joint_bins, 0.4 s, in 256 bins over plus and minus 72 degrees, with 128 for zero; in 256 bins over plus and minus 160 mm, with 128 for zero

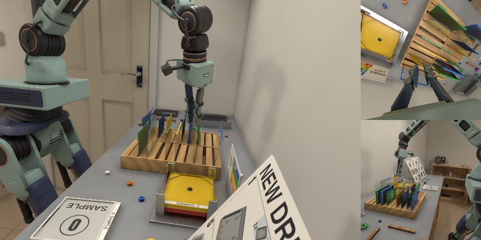R joints 12 42 -5 83 21 58 -73, 592 -90 987, 5 24 -97, -70 70 14, 17. Torso joints 410. Base. Camera 628 -742 1178, -11 95 -29, 99 14 7

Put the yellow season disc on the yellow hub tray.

117 130 133 124 103 125 98 31 128 128 128 128
